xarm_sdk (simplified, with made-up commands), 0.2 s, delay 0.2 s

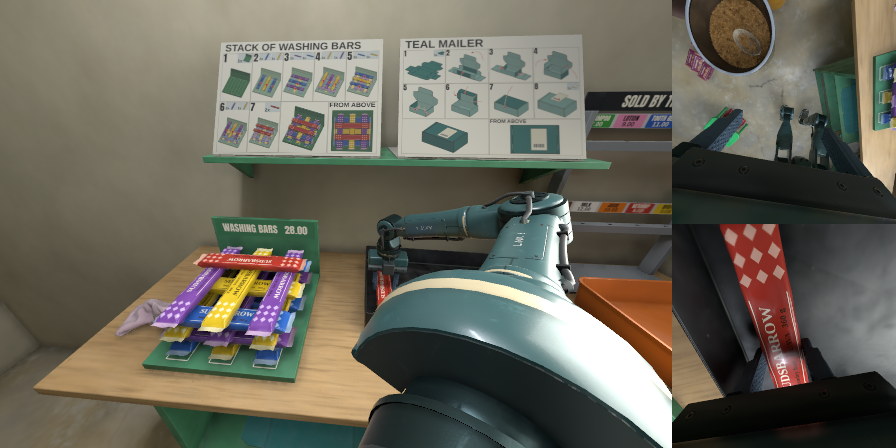R 273 -613 20, 0 -1 -100, -88 -47 0, 48. L 423 228 361, 0 0 -100, 0 -100 0, 110. Base. Head -55 26. Camera 82 -75 506, 52 -74 -44, -82 -57 0
right.set_servo_cartesian([273.4, -613.4, 19.7, 179.9, -0.4, -62.1])
right.set_gripper_position(371)
left.set_servo_cartesian([423.1, 228.3, 360.7, 180.0, 0.0, 0.0])
left.set_gripper_position(850)
base.move(0.0, 0.0, 0.0)
head.move(-55.0, 26.0)

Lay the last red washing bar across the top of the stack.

right.set_servo_cartesian([273.4, -613.4, 26.7, 179.9, -0.5, -62.0])
right.set_gripper_position(284)
